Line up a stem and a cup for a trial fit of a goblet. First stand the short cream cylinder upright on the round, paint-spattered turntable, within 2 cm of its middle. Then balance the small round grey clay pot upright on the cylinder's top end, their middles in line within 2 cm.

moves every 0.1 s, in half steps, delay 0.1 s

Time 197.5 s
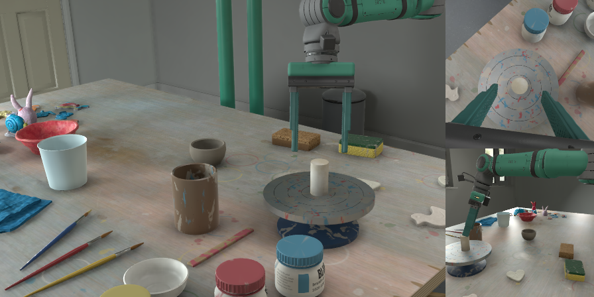C520 R543602522494594466402500518086e619538612

hold
hold
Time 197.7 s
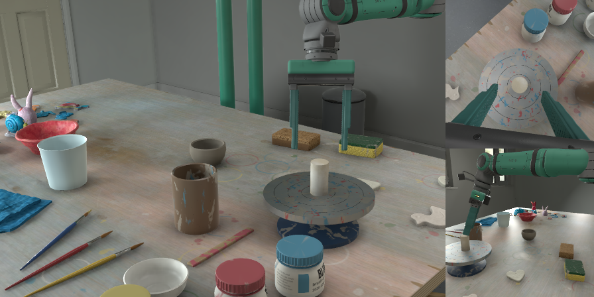C520 R544601522494594466402500518086e620537612

R493500509500502500500
R486500521500504500500
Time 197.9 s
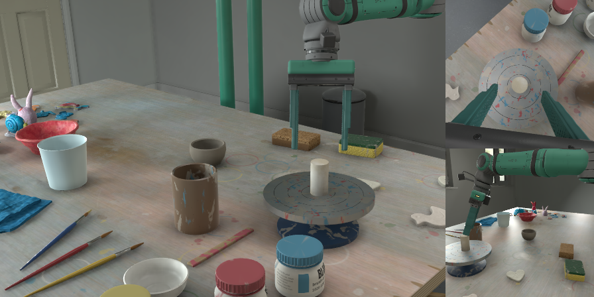C520 R543601522494594466402500518086e620537612

R479502534500506500500
R474502544500508500508
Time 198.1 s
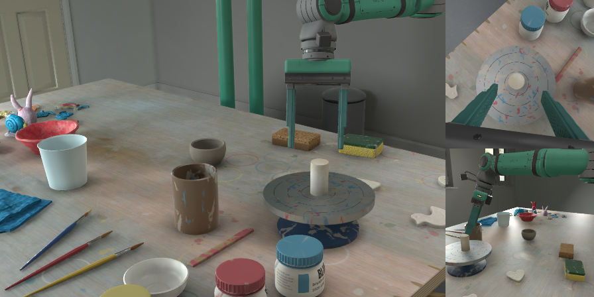C520 R542601525493594466402500520086e620537612

R465504559500512500500
R456504573502514500507
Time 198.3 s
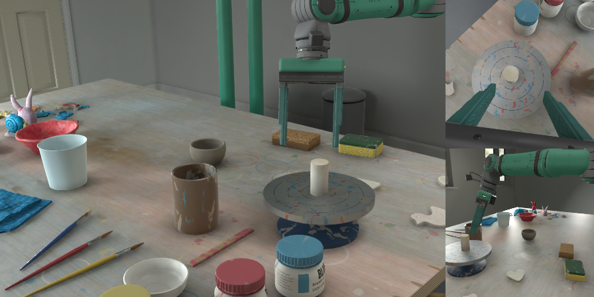C520 R538601530492594466403500523094e621537613

R449506586502516500500
R446506592502516500507
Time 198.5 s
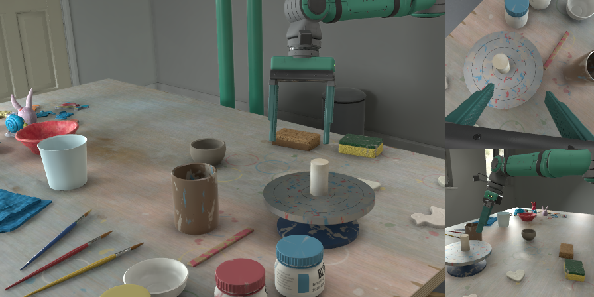C520 R534602539490594467404500528101e623537613

R448508594502516500500
R444508594502516500507
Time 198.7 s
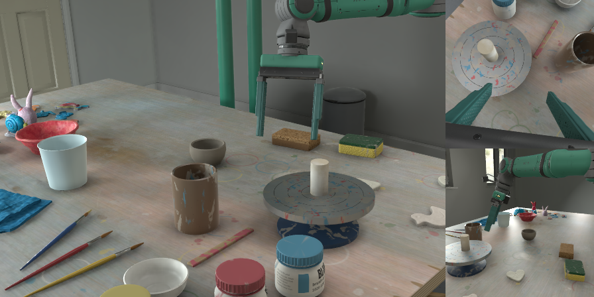C520 R528603549488594467406500534108e624537614

R444510594502516500500
R444512594502516500507
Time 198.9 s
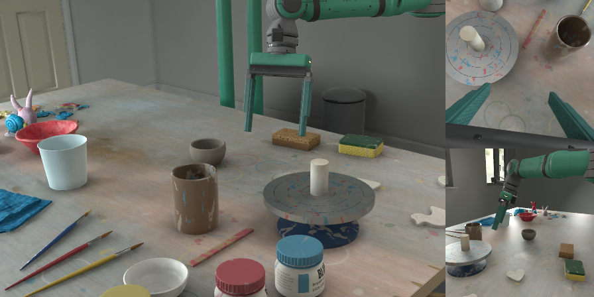C520 R522604559487594468408500540115e624537614

R446514594502516500500
R446514594502516500506e475512490
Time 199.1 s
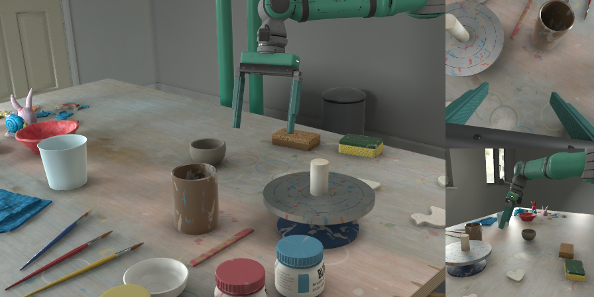C520 R516605569485594469411500545122e622537613

R448516592502516498500e469514487
R448518592502514498500
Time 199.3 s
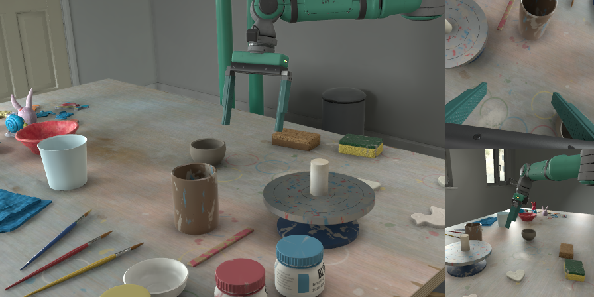C520 R511607579483594470413500550128e620538612

R444520594502516500500
R444522594502516500500
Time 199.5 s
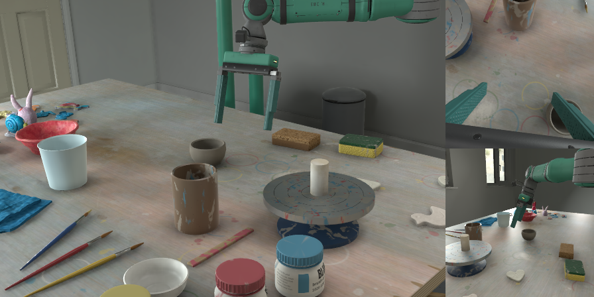C520 R505609589482594472416501555128e616540610

R449528588502516500500
R447532586502516500500
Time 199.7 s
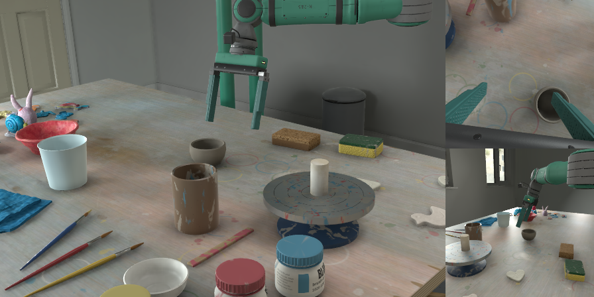C520 R499611599481594473420501560128e611541609

R452536574502514500500
R455540564502512500500
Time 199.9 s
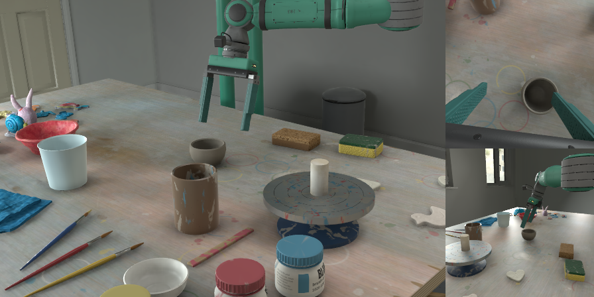C520 R494615608479594475423500564128e605543607

R464542545500510500500
R471540530500508500500
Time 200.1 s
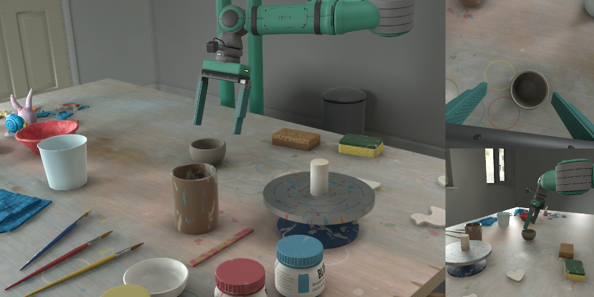C520 R489619614478595476426500567128e599546606

R481534514
R488526505
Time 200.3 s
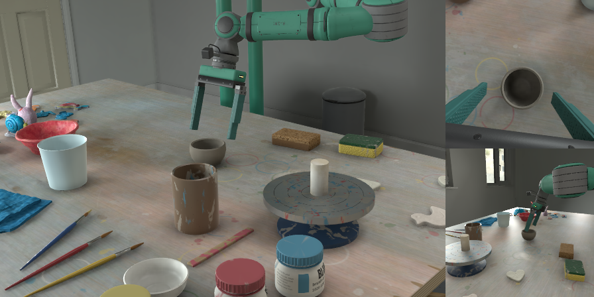C520 R487623616478595476428500569128e596549606

R494514500500502500500
hold
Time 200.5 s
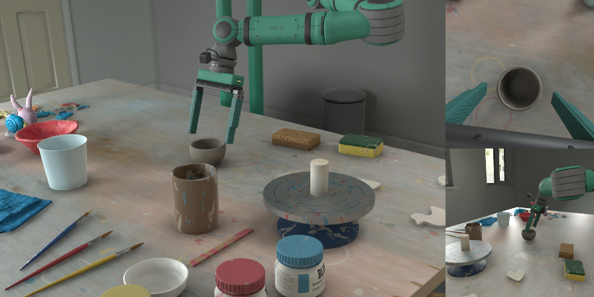C520 R486626617478595476428500569128e594551606

hold
hold
R498512496
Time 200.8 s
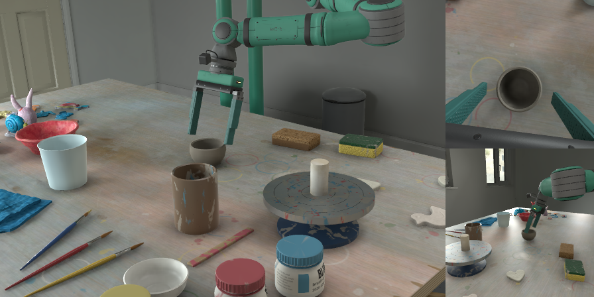C520 R485626616478595476428501570128e594551606

R495528494
R491546489
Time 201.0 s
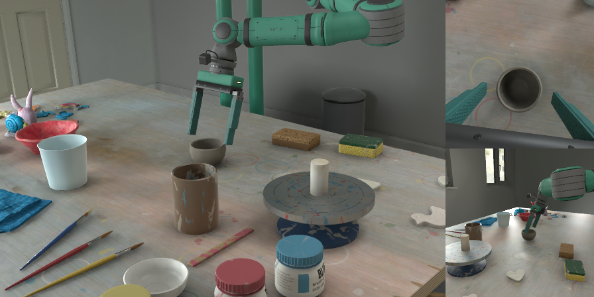C520 R485627616478595476428501570128e594552606

R489554487500500500493
R491546489
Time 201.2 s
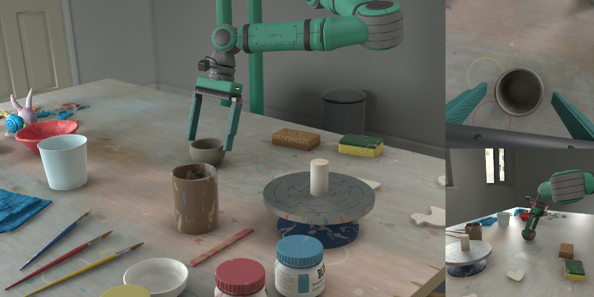C520 R484632615478595477428500570128e593555606

R490532495
R496516496500500502500
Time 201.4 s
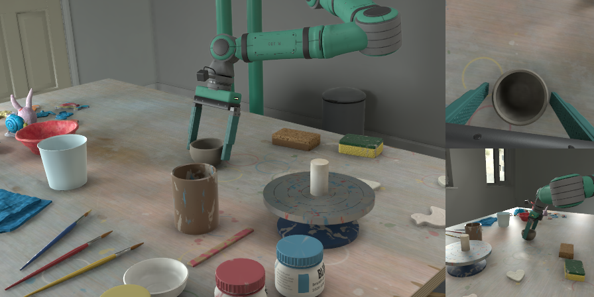C520 R483637614478595477428500569121e592558606

R498506498
hold
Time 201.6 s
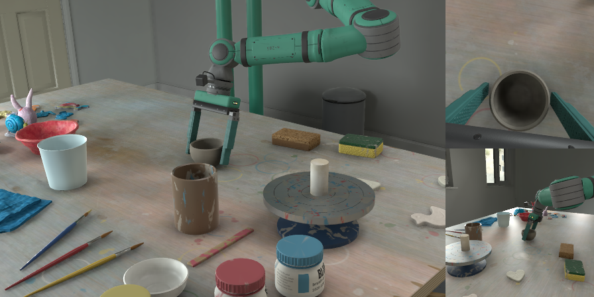C520 R483639613478595477428500569121e592559607

R498498502500500500482
R498498502
